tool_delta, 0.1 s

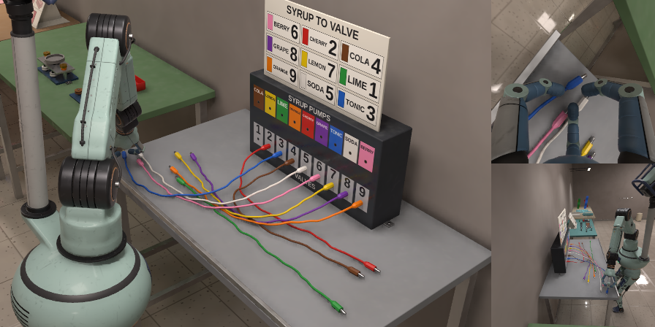R -406 1061 1816, -19 84 51, 66 -28 70, 29, tips 0 -22 133, 20 11 133, -20 12 133. Base. Camera 1101, 0 52 85, 100 0 0

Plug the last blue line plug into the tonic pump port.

R503504514499499503500t500500499i500501499m500500500
